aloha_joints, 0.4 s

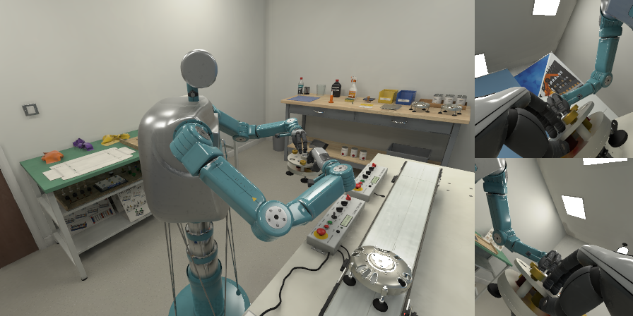R joints 48 34 -42 85 129 -61 -73, 477 -53 310, 0 74 -67, 1 67 74, 12, tips 15 31 124, 23 56 125, 6 59 125. L joints 47 33 -37 85 126 -64 -71, 477 66 312, 0 -74 -67, 0 67 -74, 12, tips 14 -28 124, 23 -54 125, 6 -57 124. Torso joints 410. Base. Camera 133 -908 739, 6 91 -41, 100 -8 -4
[0.815, 0.578, -0.654, 1.486, 2.203, -1.122, -1.246, 0.13, 0.014, -0.028, 0.124, 0.023, -0.054, 0.125, 0.006, -0.057, 0.124, 0.844, 0.592, -0.729, 1.490, 2.249, -1.063, -1.268, 0.13, 0.015, 0.031, 0.124, 0.023, 0.056, 0.125, 0.006, 0.059, 0.125, 0.410, 0.000, 0.000, 0.000]

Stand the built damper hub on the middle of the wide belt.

[0.822, 0.589, -0.661, 1.502, 2.193, -1.115, -1.226, 0.00, 0.017, -0.054, 0.114, 0.022, -0.052, 0.124, 0.005, -0.048, 0.121, 0.854, 0.601, -0.737, 1.505, 2.237, -1.056, -1.250, 0.00, 0.017, 0.056, 0.114, 0.022, 0.049, 0.122, 0.006, 0.054, 0.123, 0.411, 0.031, 0.034, -0.071]
